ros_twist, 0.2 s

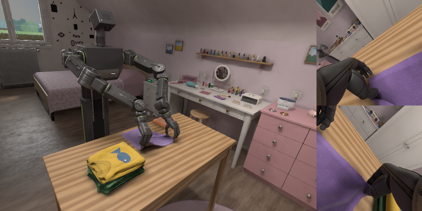R 655 -42 853, 0 -17 -99, 100 0 0, 0, tips 10 29 105, 14 42 105, 3 42 108, -11 39 102, -24 40 92. L 667 149 836, 1 -2 -100, -97 -24 0, 35, tips 12 -15 104, 18 -63 106, 3 -63 105, -11 -63 102, -23 -65 92. Base. Camera 1243 -529 1387, -67 64 -37, 66 74 8

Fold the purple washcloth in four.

right_twist: {linear: {x: 0.000, y: 0.000, z: 0.000}, angular: {x: 0.00, y: 0.00, z: 0.00}}
right_gripper: {position: 0.000}
right_thumb: {thumb_x: 0.000, thumb_y: 0.000, thumb_z: 0.000}
right_index: {index_x: 0.000, index_y: 0.000, index_z: 0.000}
right_middle: {middle_x: 0.000, middle_y: 0.000, middle_z: 0.000}
right_ring: {ring_x: 0.000, ring_y: 0.000, ring_z: 0.000}
right_little: {little_x: 0.000, little_y: 0.000, little_z: 0.000}
left_twist: {linear: {x: -0.001, y: -0.001, z: -0.043}, angular: {x: 0.00, y: 0.02, z: -0.06}}
left_gripper: {position: 0.034}
left_thumb: {thumb_x: 0.000, thumb_y: 0.000, thumb_z: 0.000}
left_index: {index_x: 0.000, index_y: 0.000, index_z: 0.000}
left_middle: {middle_x: 0.000, middle_y: 0.000, middle_z: 0.000}
left_ring: {ring_x: 0.000, ring_y: 0.000, ring_z: 0.000}
left_little: {little_x: 0.000, little_y: 0.000, little_z: 0.000}
cmd_vel: {linear: {x: 0.000, y: 0.000}, angular: {z: 0.00}}
